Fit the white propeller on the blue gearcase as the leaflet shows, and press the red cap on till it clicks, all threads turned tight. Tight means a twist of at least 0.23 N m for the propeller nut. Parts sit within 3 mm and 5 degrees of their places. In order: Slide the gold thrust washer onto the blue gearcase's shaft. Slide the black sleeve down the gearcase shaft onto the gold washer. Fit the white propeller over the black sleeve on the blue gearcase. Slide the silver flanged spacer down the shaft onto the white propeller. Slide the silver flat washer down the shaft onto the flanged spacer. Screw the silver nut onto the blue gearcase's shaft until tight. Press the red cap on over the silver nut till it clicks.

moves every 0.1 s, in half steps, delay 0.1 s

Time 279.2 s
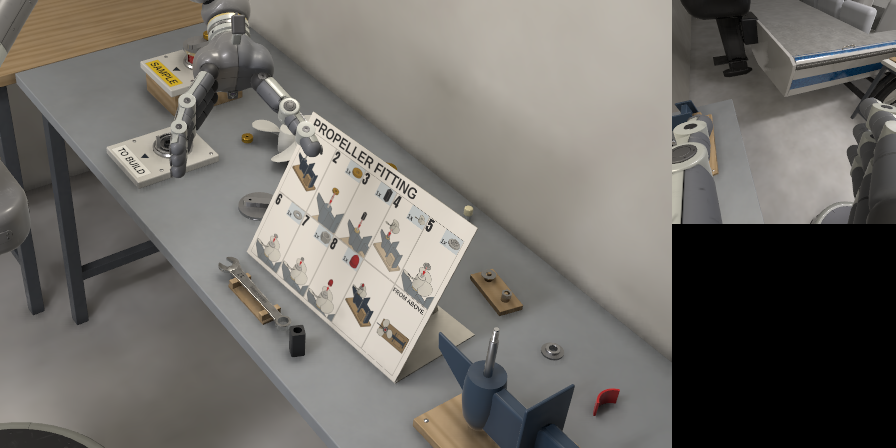C538 R476701544517542411402501481152t500408676i530590678m500590678r470590678e383684662

hold
B503500496
B511500486
B521499472
R506502500 B531499459
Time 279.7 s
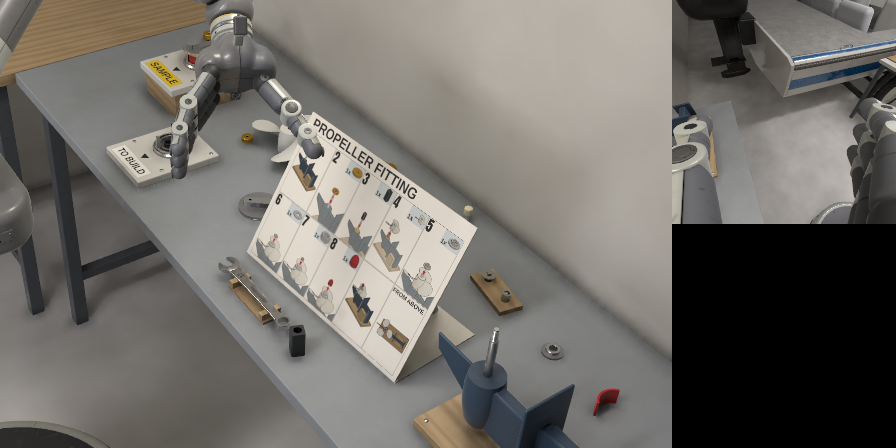C538 R477701542515542410401501484152t500408676i530590678m500590678r470590678e387684662

B540498450
B547498440
R502502498 B552497434
R500502498 B556496429
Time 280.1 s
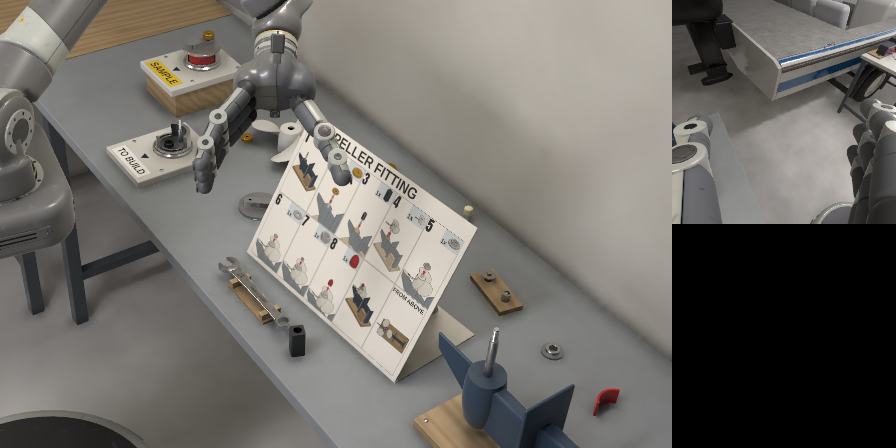C538 R488701530500542409400501501152t500408676i530590678m500590678r470590678e415684663

B557496428
B555496430
B551497434
B547497441
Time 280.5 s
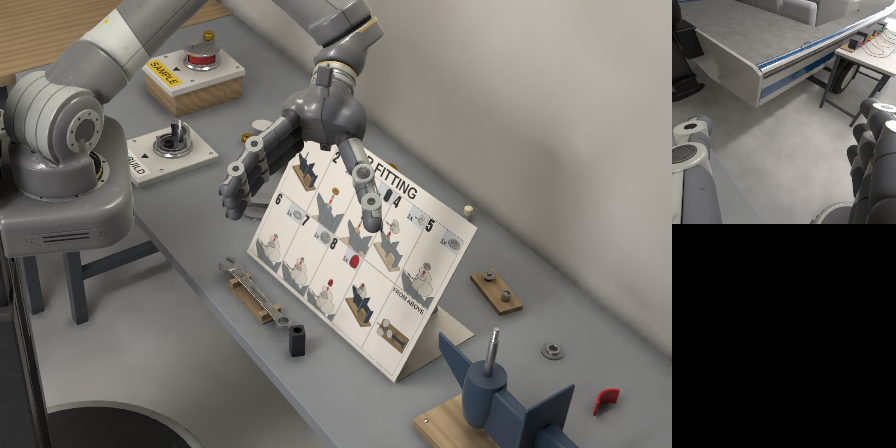C538 R497702511479542412403501523152t500408676i530590678m500590678r470590678e456684658

B541498449
B532498460
R498498500 B522499472
R496498501 B511499486
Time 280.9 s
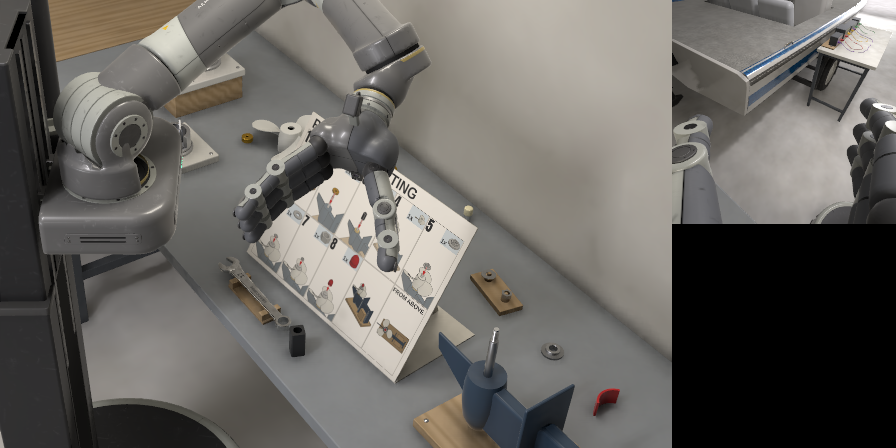C538 R502702498466542416407501537152t500408676i530590678m500590678r470590678e485684648

hold
R497498503
hold
hold
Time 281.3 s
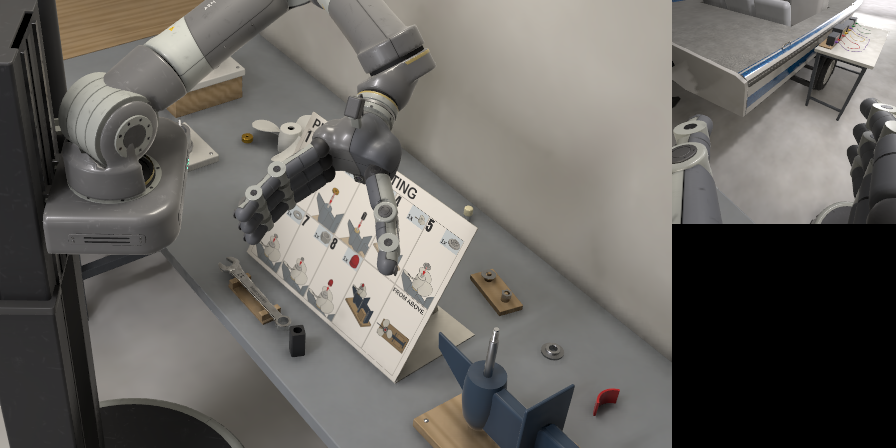C538 R502701497466542416408501538152t500408676i530590678m500590678r470590678e489684646

hold
hold
hold
Ri500506497r500506497
Ri500517492r500517492
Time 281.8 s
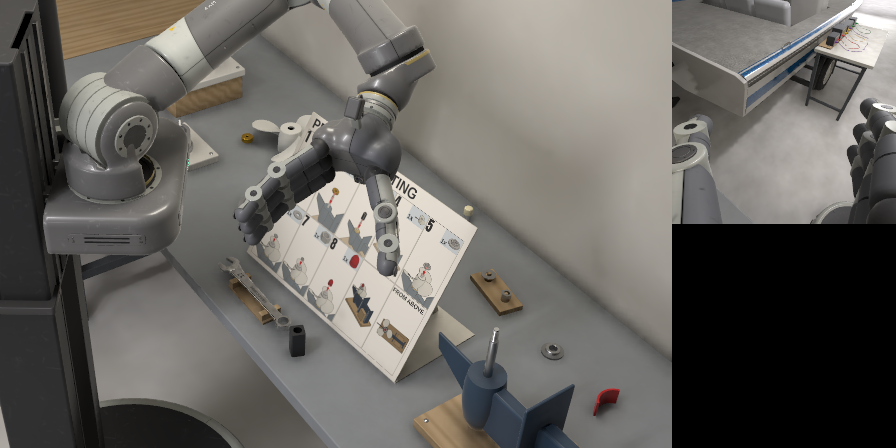C538 R502701497466542416408501538152t500408676i530590678m500590678r470590678e489684646

Ri500522488r500522488
Ri500522487r500522487
Ri500517488r500517488
Ri500513490r500513490
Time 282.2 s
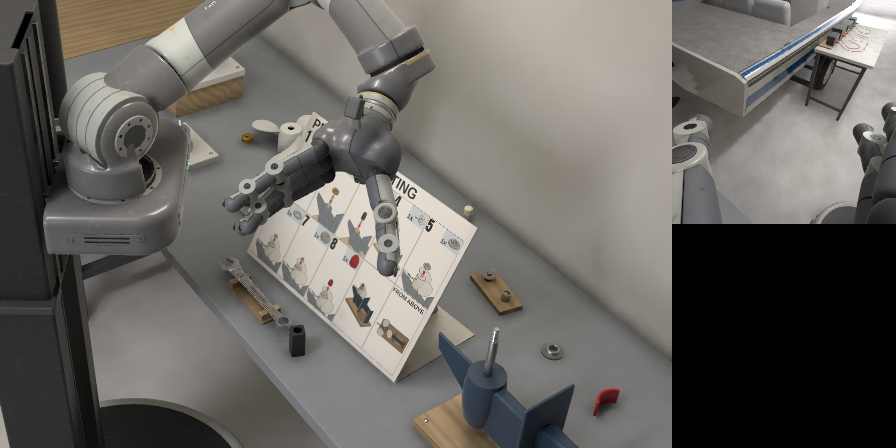C538 R502701497466542416408501538152t500407676i530612667m500590678r470612667e489684646

hold
hold
R507500517502496499500t500504500m500496500
R515500537502492499500t500512500m500488500
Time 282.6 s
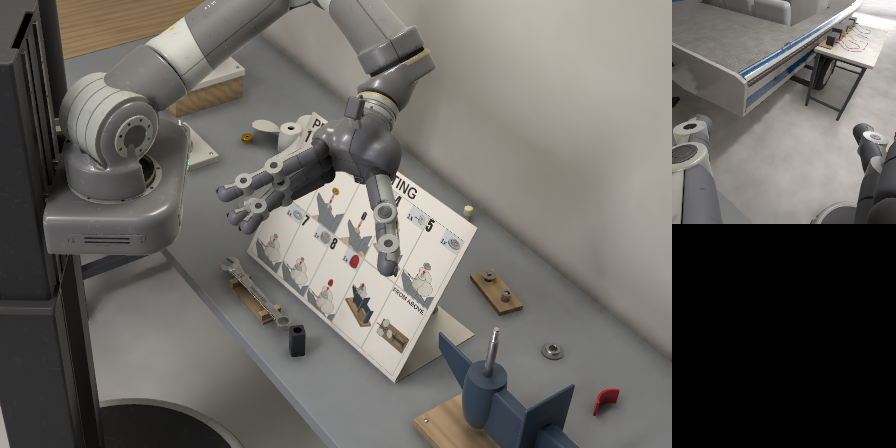C538 R502701497466542416408501538152t500407676i530623658m500590678r470623658e489684646

R522498562502488499500
R532498580504484499500t500510499m500490499
R535498592506482500500t500508499m500490499
R535498598508480500500t500507500m500489500e420488555
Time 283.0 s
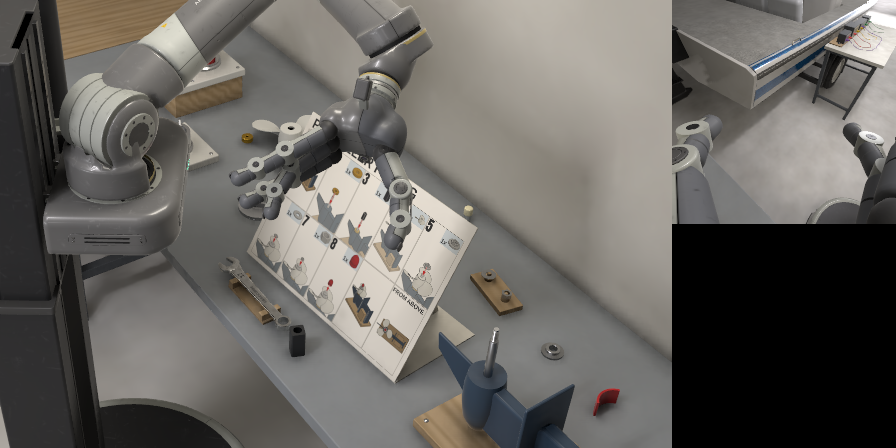C538 R507701510474544414404501529135t500419676i530624658m500577678r470624658e480684656

R538498599508478500500t500507500m500488500e415486550
R536498600506478500500t500507500m500488500e417490543
R536498600507478502500t500507500m500488500
R534498601509476502500t500508500m500488500
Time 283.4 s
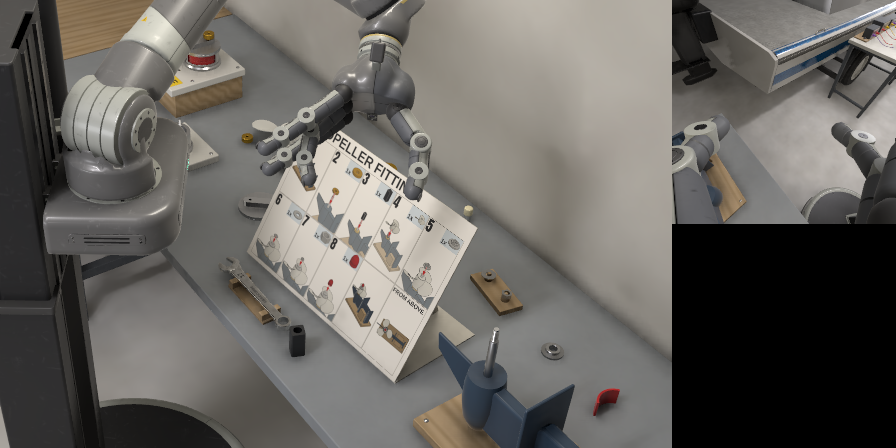C538 R516701532488548413401500513112t500428676i530624658m500563678r470624658e462682667

R532498601509476502500t500508499m500488500
R532498601509476502500t500509500m500488496
R534498601509476502500t500509500m500488490e431486512
R532498601509476502500t500510500m500487483e431482506
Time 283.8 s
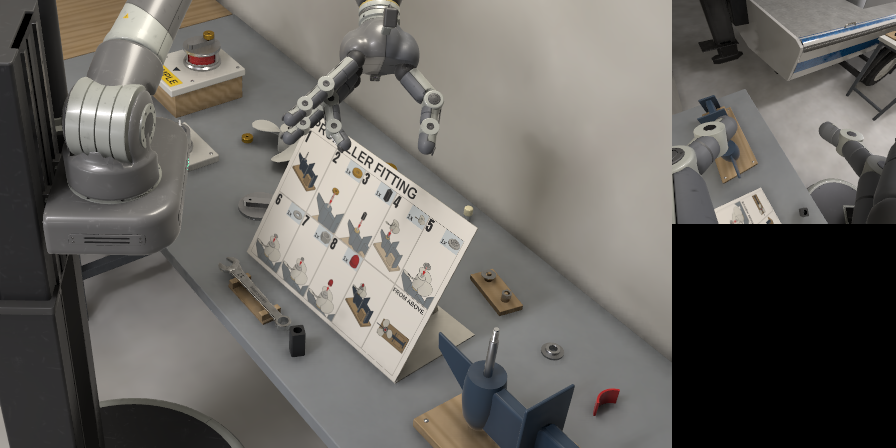C538 R523701555504553415400498494088t500436676i530624658m500548677r470624658e444681674

R527500600509474503500t500510500m500495493e436484502
R527498600507474504500t500510500m500496493e440484501
R527498600507474504500t500511493m500498496
R528498602509472503500t500512489m500498496
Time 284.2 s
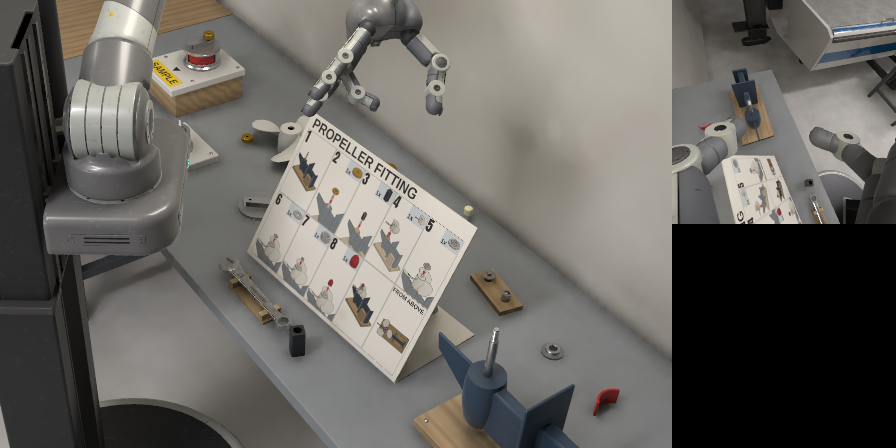C538 R530701578519558421403497475066t500447676i530624658m500537664r470624658e430678675

R528498602509472503500t500512484
R526498603509472503500t500509492m500497499
R526502601510472505500t500508501i500498502m500489496r500498502e464476485
R523506600508472506500t500498501i500501499m500501500r500501499e470476484
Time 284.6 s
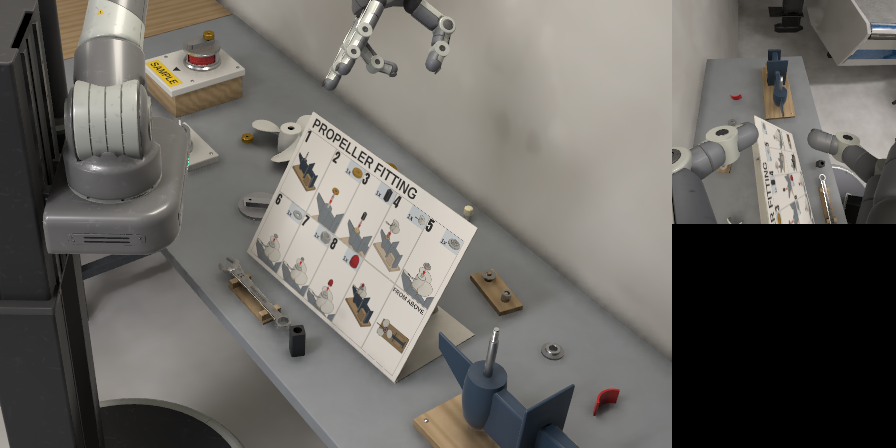C538 R537700601533563430411496455048t500463662i530624658m500534660r470624658e420675674

R521512600507474504500t500500496m500503501e473482487
R520516603509474503500t500498495m500506502
R517524601509472503500
R514530598507472504500t500499499
